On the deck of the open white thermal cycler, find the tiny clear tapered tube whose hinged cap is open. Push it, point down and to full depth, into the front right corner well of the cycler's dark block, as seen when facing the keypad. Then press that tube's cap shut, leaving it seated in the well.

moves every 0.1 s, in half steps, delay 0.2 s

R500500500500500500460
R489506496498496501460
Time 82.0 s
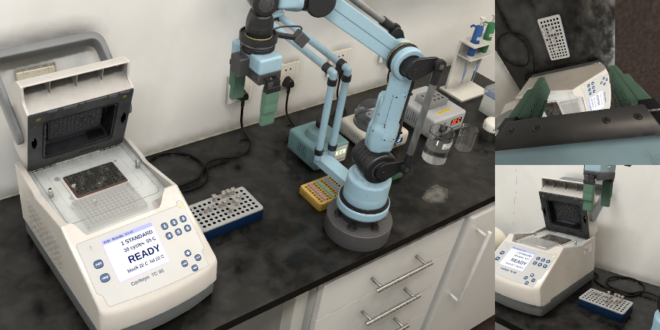C537 R516658504500600500556500417094

R473514491498492504460
R447526483495484506500
R426536476493478511460
R410544471490472513460
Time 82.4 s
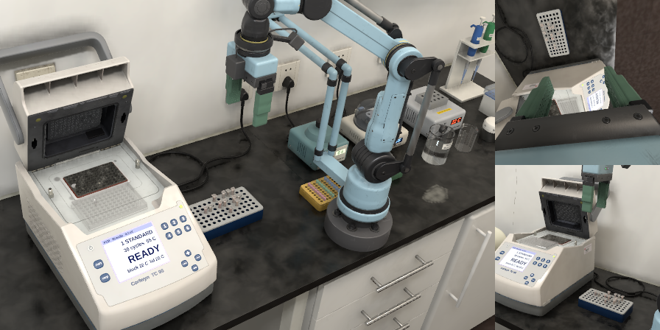C537 R511661502498600498561500420065

R401548468489470516467
R400550466489468516500
R400548466489468516500
R400548466488468514500
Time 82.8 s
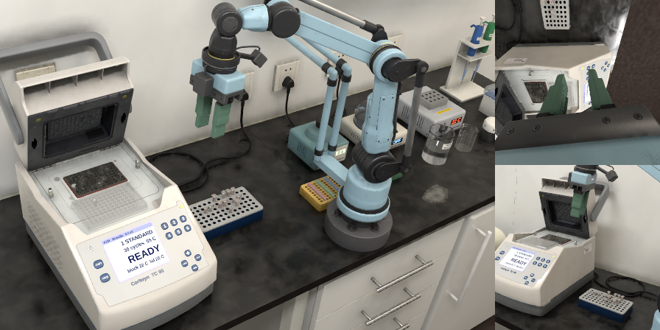C537 R492670496489599490575502434021

R399548467488468514500
R400548466489470516500
R400548466489470516500
R403548466489470516500
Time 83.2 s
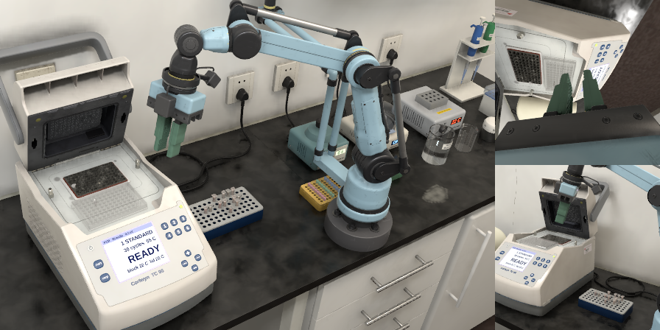C537 R471680490483596480588505452021

R403548466489470516500
R414544471491474512500
R428542475493482508500
R442536481496492505500
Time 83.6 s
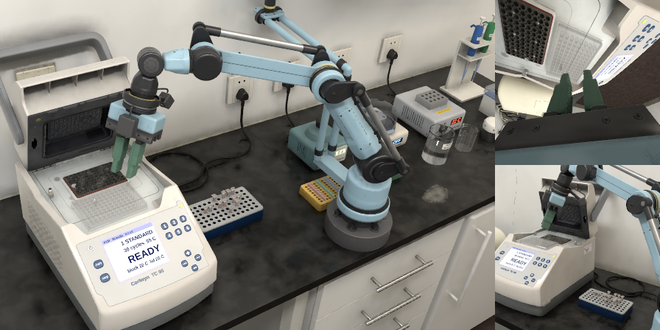C537 R452689483479593469595511471021

R456528486
R473518491
hold
R497502500
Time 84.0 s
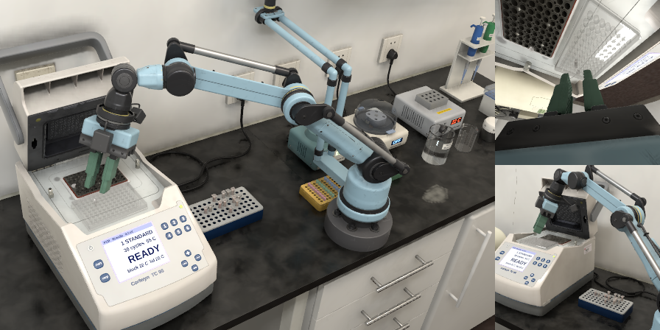C537 R443696480479592467596513474021

hold
hold
R499510496
R501518492
R500522490
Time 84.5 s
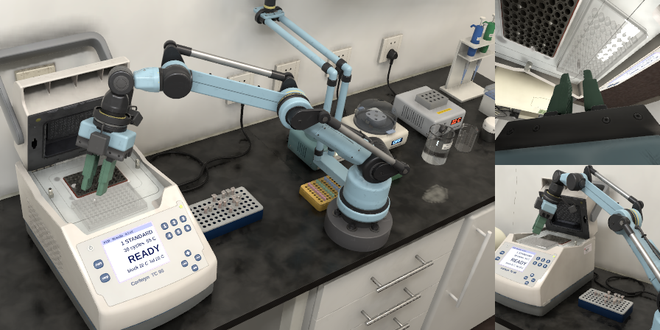C537 R442696480478592467596513474021

R499520493
R498516494
R499510496
hold
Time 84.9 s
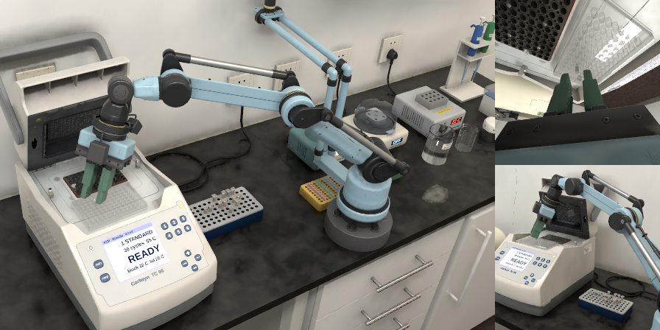C537 R442700479478592467596513474021

hold
R500500500500500500497
hold
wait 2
R500500500500500500497
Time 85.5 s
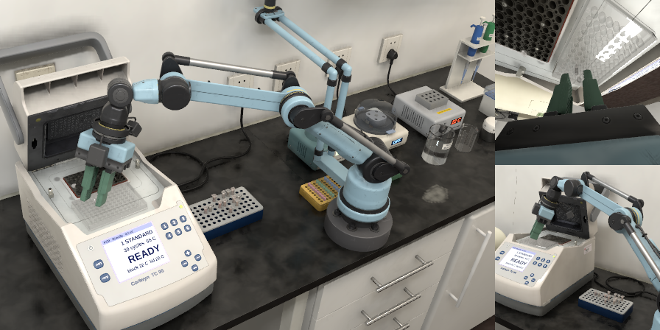C537 R442701478478592467596513474018

hold
R502500499500500500497
hold
R500500500500500500497
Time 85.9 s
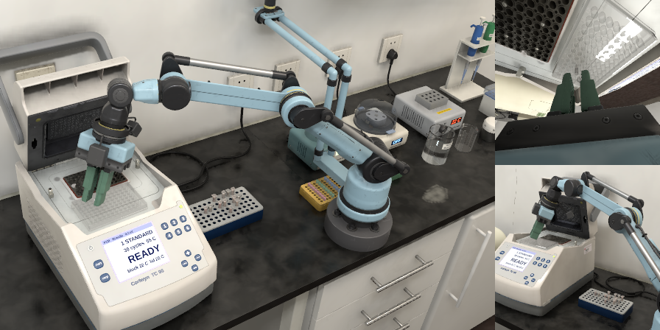C537 R442701478478592467596513474012

hold
R500500500500500500497
R500500500
hold
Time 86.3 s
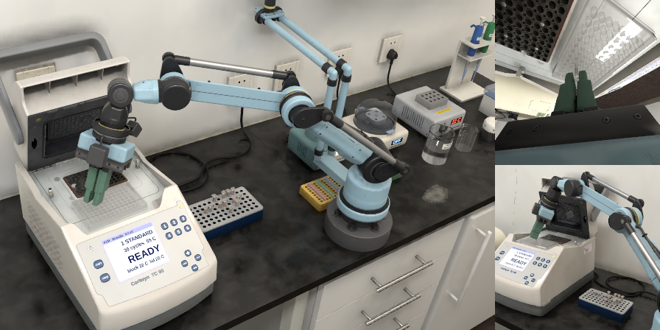C537 R442701478478592467596513474006

hold
R500484500
R500470500500500500508
R500470503498508501500
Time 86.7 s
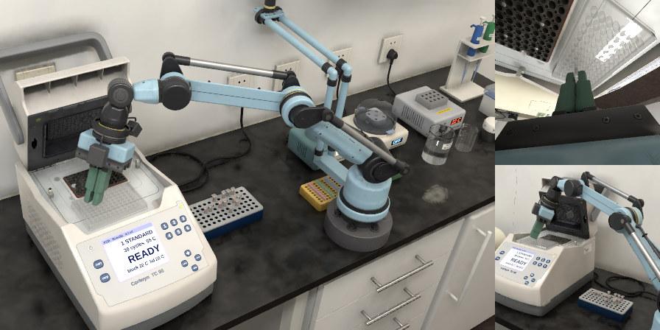C537 R442700478478592467596513474005

R501482507497516502500
R503492513496526501500
R505496519494534502500
R506500521494538502500
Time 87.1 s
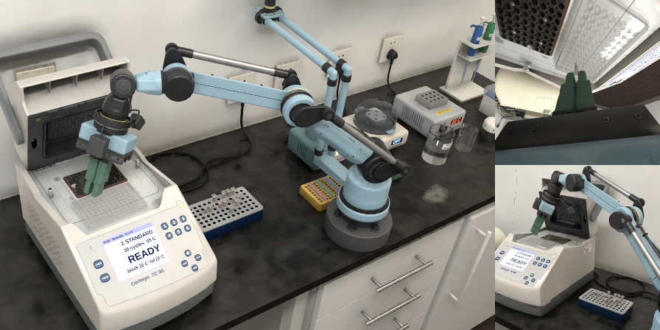C537 R442696480474591468592513464006

R507500522495538504500
R506500521494538502500
R506498521494540502500
R506498521494540502500
